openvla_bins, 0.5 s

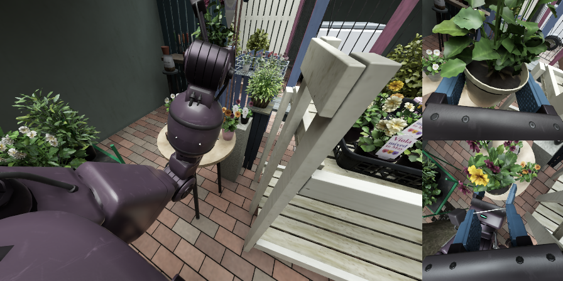R 44 -288 259, -31 31 90, 93 -13 36, 39. L 12 -228 396, 11 -55 83, 99 -1 -14, 74. Camera 1239, 0 -74 -67

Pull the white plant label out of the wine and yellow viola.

129 128 126 128 128 128 95 128 128 128 128 128 128 188
